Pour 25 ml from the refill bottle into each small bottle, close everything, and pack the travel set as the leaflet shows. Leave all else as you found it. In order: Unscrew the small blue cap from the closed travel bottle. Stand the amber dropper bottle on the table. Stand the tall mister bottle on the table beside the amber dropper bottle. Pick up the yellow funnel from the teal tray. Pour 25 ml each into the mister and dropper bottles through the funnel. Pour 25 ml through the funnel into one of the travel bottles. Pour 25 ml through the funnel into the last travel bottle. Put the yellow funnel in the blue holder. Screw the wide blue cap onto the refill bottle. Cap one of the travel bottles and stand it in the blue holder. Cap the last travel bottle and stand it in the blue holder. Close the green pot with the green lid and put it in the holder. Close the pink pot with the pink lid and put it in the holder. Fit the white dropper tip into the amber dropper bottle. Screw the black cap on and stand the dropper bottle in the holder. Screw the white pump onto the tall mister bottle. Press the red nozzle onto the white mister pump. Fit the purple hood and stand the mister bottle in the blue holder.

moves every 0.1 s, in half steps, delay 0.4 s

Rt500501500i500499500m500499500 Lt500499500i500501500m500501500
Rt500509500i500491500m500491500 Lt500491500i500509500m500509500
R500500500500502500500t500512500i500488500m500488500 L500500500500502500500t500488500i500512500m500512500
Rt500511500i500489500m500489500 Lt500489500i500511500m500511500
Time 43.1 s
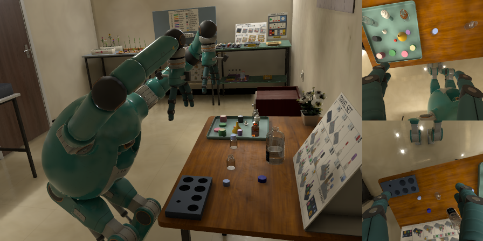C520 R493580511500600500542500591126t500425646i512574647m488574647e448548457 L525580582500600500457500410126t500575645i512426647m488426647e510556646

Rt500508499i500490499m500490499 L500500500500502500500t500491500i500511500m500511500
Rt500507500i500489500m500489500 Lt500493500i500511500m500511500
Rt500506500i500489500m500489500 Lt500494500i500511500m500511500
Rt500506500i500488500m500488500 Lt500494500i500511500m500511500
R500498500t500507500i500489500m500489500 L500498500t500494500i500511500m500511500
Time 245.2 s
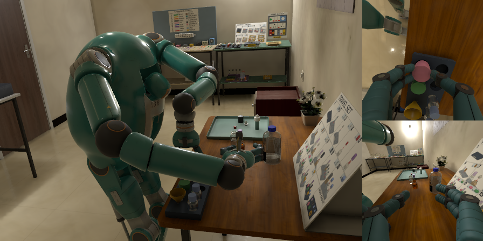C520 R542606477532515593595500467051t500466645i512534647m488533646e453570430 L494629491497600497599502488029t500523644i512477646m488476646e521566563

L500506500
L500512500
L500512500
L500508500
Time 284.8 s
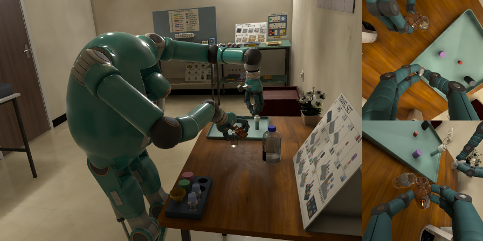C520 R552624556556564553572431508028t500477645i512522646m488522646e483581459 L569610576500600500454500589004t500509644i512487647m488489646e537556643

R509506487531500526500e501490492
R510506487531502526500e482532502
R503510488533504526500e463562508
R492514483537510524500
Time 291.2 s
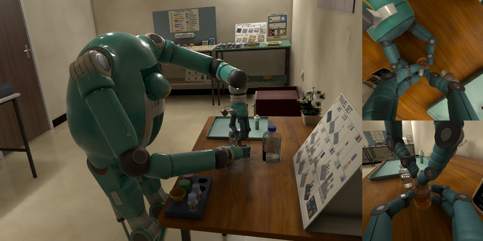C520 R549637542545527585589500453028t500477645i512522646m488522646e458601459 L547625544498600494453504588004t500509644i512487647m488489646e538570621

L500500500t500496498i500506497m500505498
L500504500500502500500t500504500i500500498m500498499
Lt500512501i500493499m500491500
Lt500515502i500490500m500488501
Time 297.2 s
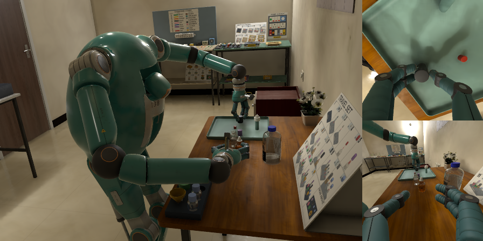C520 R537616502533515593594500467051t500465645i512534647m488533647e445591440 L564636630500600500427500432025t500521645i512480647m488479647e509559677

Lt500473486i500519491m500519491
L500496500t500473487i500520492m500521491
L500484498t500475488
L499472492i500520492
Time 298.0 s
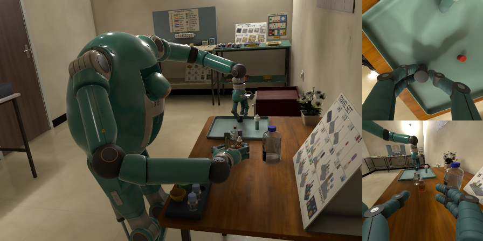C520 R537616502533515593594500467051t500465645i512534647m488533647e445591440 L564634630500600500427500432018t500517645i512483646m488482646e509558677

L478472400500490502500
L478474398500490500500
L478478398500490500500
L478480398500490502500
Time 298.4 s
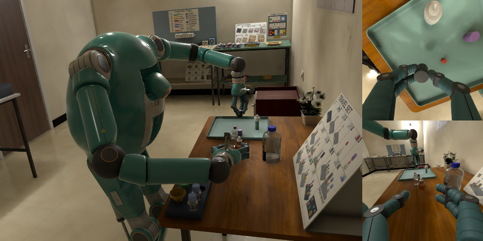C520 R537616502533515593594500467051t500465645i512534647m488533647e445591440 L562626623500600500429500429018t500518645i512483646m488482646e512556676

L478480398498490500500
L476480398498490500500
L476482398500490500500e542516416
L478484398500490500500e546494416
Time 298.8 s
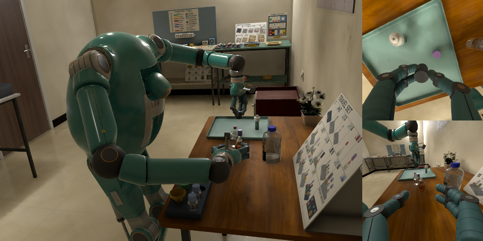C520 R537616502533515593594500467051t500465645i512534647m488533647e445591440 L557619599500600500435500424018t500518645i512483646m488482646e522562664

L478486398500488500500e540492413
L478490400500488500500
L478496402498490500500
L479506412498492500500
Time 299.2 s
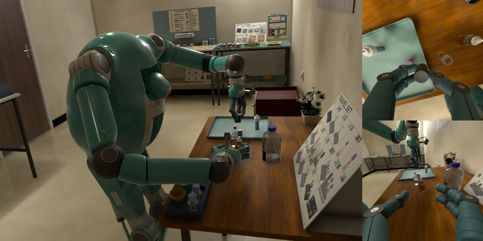C520 R537616502533515593594500467051t500465645i512534647m488533647e445591440 L552615579500600500441500419018t500518645i512483646m488482646e531568647

L486508433500494500500
L491508459500496500500
L496504480
hold
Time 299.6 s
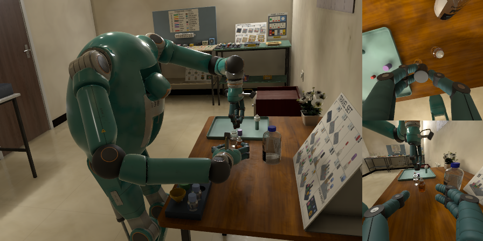C520 R537616502533515593594500467051t500465645i512534647m488533647e445591440 L547613554500600500449500414018t500518645i512483646m488482646e538568627

hold
L500500500
L502500498
L509504495504500502500
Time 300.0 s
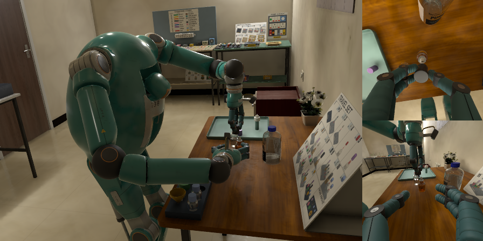C520 R537616502533515593594500467051t500465645i512534647m488533647e445591440 L545614544500600500452500412018t500518645i512483646m488482646e538570617

L515508492508500501500
L515506492508500499500
L511504495
L506508497502500500500
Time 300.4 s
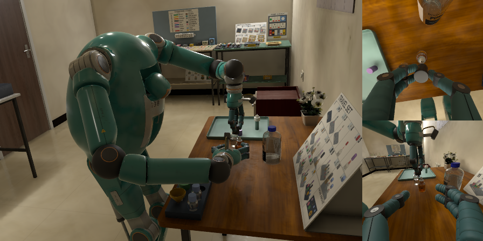C520 R537616502533515593594500467051t500465645i512534647m488533647e445591440 L545614544500600500452500413018t500518645i512483646m488482646e538570617

L502514500
L500518500
L500522500
L500522500
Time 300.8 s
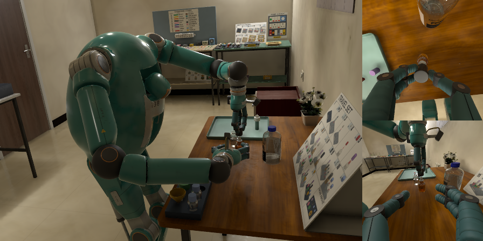C520 R537616502533515593594500467051t500465645i512534647m488533647e445591440 L548616542500600505452504413018t500518645i512483646m488482646e539569613

L500520500
L500512500
hold
hold
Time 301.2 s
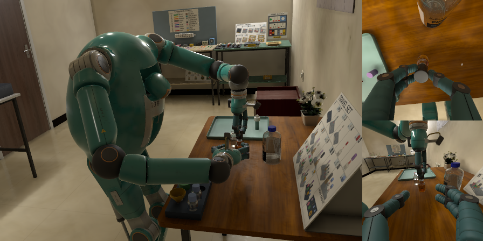C520 R537616502533515593594500467051t500465645i512534647m488533647e445591440 L548619542500600505452504413018t500518645i512483646m488482646e538571612

L500506500
L500512500
L500514500
L500510500500508500500
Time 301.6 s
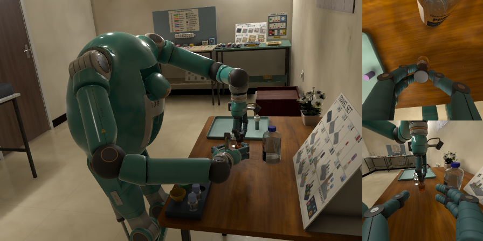C520 R537616502533515593594500467051t500465645i512534647m488533647e445591440 L548622542500600505452504413018t500518645i512483646m488482646e538572613

L498506500500546500500e506486503
L498506500500586500500
L498506502502604500500
L496506502502608500500
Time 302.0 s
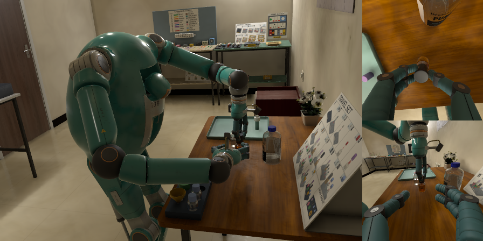C520 R537616502533515593594500467051t500465645i512534647m488533647e445591440 L548624542500600505452504413018t500517645i512483646m488482646e537573613

L498506502500610500500
L498506504500612500500e510474515
L498506504502610500500
L498504504502610500500
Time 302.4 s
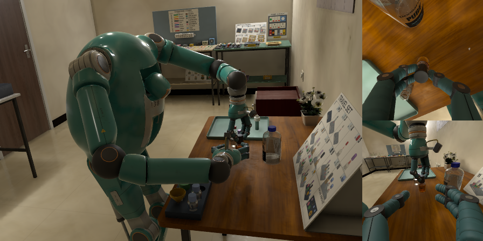C520 R537616502533515593594500467051t500465645i512534647m488533647e445591440 L548624542502600504419505441018t500517645i512483646m488482646e539569614

L500504504502610502500
L500506504502610500500
L500506504500610500500
L502504504500610500500
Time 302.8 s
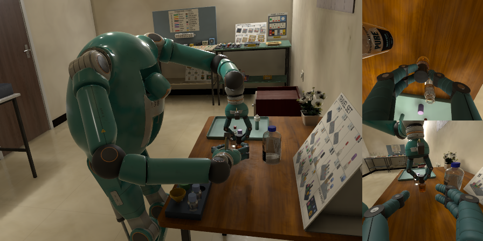C520 R537616502533515593594500467051t500465645i512534647m488533647e445591440 L547625543506600501404505529018t500517645i512483646m488482646e541564616

L502504504502610500500e507476507
L502504504502610500500
L504506503502610500500
L504506503502608500500m500522491
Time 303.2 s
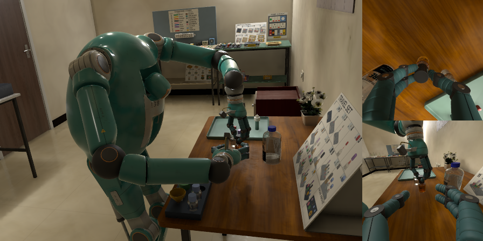C520 R537616502533515593594500467051t500465645i512534647m488533647e445591440 L547625543505600497456505590018t500517645i512483646m488482646e542560619

L504504502502608500500
L504504502502610500500
L504506502502610500500
L502506500502610500500e503486488
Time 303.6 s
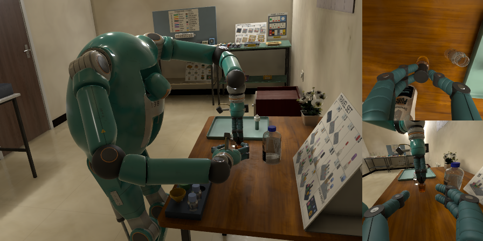C520 R537616502533515593594500467051t500465645i512534647m488533647e445591440 L547625543501600494536505593018t500517645i512483646m488482646e543555620

L502504500500610500500
L502504498500610500500
L502506498502610500500
L502506498502610498500
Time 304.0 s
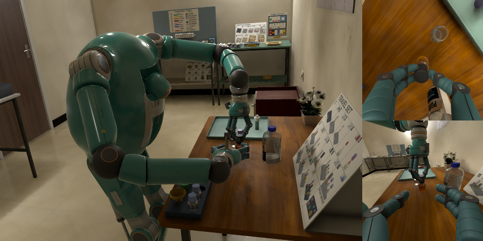C520 R537616502533515593594500467051t500465645i512534647m488533647e445591440 L548625543497600495588504547018t500517645i512483646m488482646e544553619

L500504498502610498500e504488483
L500504498502602500500
L500504498500564500500
L500504500500524500500
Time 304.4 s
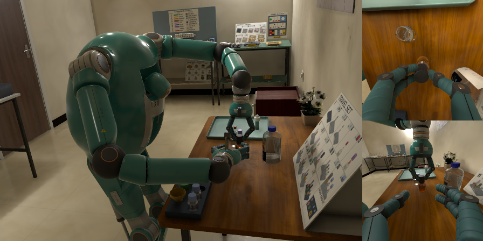C520 R537616502533515593594500467051t500465645i512534647m488533647e445591440 L548625543495600499590505457018t500517645i512483646m488482646e544550616

hold
hold
R500500500500500502500i500499500 L500492500500496500500
R500500502t500501501 L498480500500490500500
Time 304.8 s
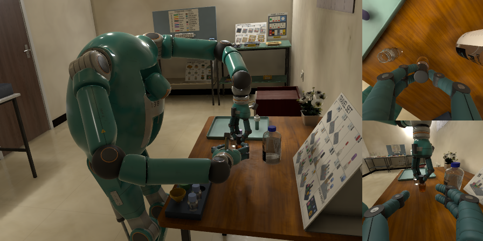C520 R537616502533515593594500467051t500465645i512534647m488533647e445591440 L548625542496600503544504410018t500517645i512483646m488482646e545549613

R500500514 L496466497500474498500
R496504533500500498500 L491462491500452498500
R493514555 L486468486500432498500
R492522571 L484476484502416498500e501488488
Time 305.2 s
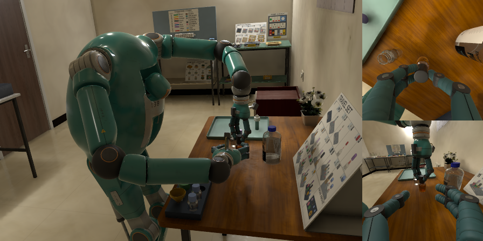C520 R537616502533515593594501467051t500465645i512534647m488533647e445591440 L548625542496600503542504410018t500517645i512483646m488482647e545548613

R499528577 L482480484502410498500e500488486
R505528574 L482480482500408498500
R512524567 L482482484500408498500
R517516558 L482482484500408498500
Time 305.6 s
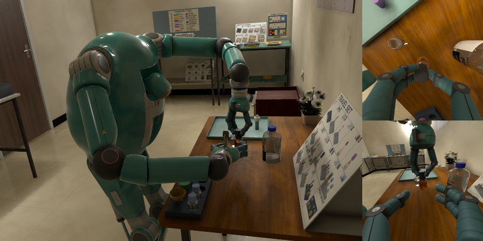C520 R536617509533515593594500467050t500466646i512533647m488533647e444593442 L547617541497600502570503429018t500517645i512483646m488482647e545545613

R515508542 L484484484500410498500
R509504527 L486488486500418498500
R506502513 L488492487500438498500e501496490
L491498493498460500500e501496494
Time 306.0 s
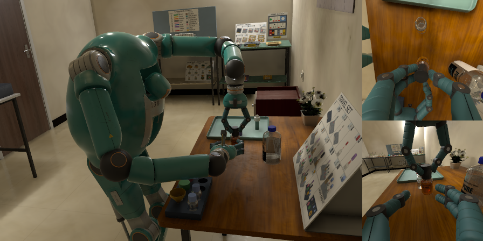C520 R537623525533515593594500467050t500466646i512533647m488533647e448598449 L543613537498600501599502490018t500517645i512483646m488482647e545544610

L496500497498480500500
hold
hold
L500500500500500500500
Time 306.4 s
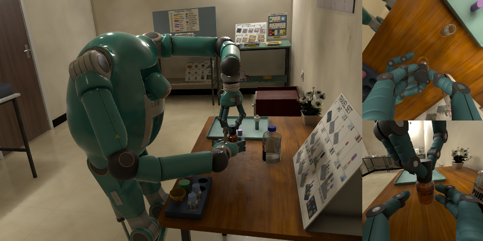C520 R539624532533515593594500467050t500466646i512533647m488533647e451600452 L540610534500600500588500547018t500517645i512483646m488482647e545544608

hold
Rt500505500i500495500m500496500 Li500521491m500524489
R502496500t500506500m500495500 L502500502498502502500t500474487i500522490
R504492502t500506500i500495500 L502500504495502505500t500473487
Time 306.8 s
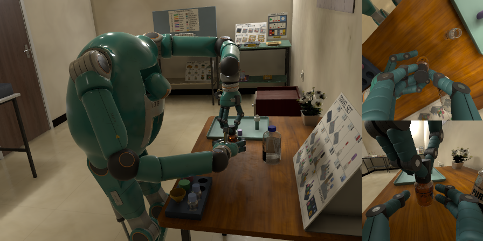C520 R539624532533515593594500467050t500466646i512533647m488533647e451600452 L539610533500600499584500554018t500517645i512483646m488482647e545544608

Rt500506500i500494500m500495500 Lm500525488
Rt500506500i500494500m500495500 L500500502498498500500
Rt500506500i500494500m500495500
Rt500506500i500498500m500495500 L500500500500504500500
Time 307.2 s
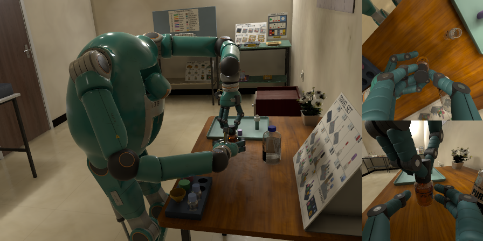C520 R539624532533515593594500467044t500470646i512530647m488531647e451600452 L539610534499600499584501554018t500517645i512483646m488483646e545544608

Rt500502499m500499500 L500502498500534500500
Rt500513495i500490497m500492498 L502502498500566500500
Rt500523490i500481494m500483495 L502500498500580500500
Rt500530485i500475490m500477491 L500500498502582500500
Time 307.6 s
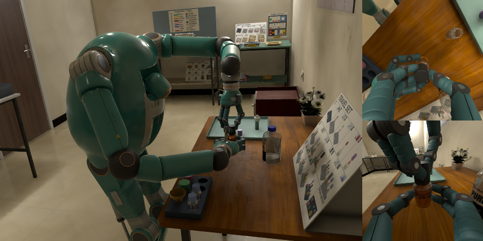C520 R540623532533515593594500467033t500476646i512525647m488526647e451600452 L539610534498600497584503555017t500518645i512483646m488483646e545544610

L500500498502582500500
Ri500475491m500477492 L500500500500582500500
L500500500500582498500e499490494
Re505492495 L500500498500578498500
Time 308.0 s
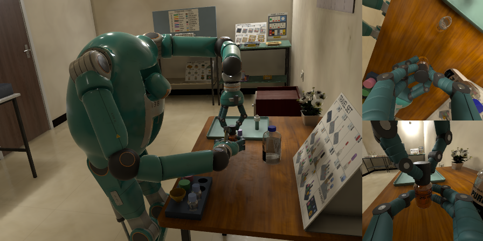C520 R540623532533515593594500467029t500478645i512525647m488525647e451600452 L540610534497600498599504517017t500518645i512483646m488483646e545544609

L500500498500548500500
hold
L500500500500502500500
L500500500
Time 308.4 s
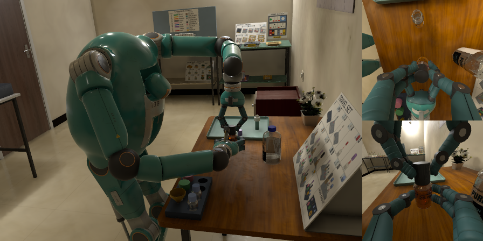C520 R540623532533515593594500467028t500479645i512524647m488524646e451600452 L540610533496600500590503456017t500518645i512483646m488483646e545543607

L500500500500504500500
L500500500500520500500
L500500500500534500500
L500500500500526500500
